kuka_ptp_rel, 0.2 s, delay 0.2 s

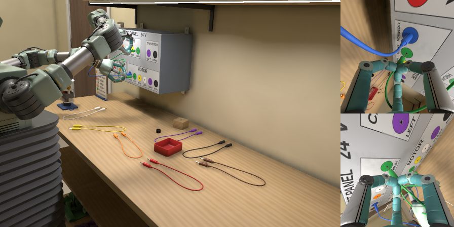R joints 121 11 -96 72 100 -94 -69, 693 -40 361, 78 -6 -63, -58 32 -75, 1, tips 0 -6 130, 9 4 133, -9 4 133. L joints 96 26 -86 89 -133 49 69, 700 -9 220, 70 -54 -47, 68 32 66, 1, tips 0 6 129, 9 -4 132, -9 -4 132. Torso joints 238. Base. Camera -398 -1107 533, 77 56 -31, 60 -80 5

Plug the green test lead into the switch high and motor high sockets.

R: PTP_REL {A1 -0.34, A2 -0.23, A3 0.21, A4 -1.15, A5 -0.28, A6 0.32, A7 -1.02}
R: GRIP(0.0)
L: PTP_REL {A1 -0.03, A2 -0.50, A3 0.07, A4 -1.42, A5 1.01, A6 -0.48, A7 -1.11}
L: GRIP(0.0)
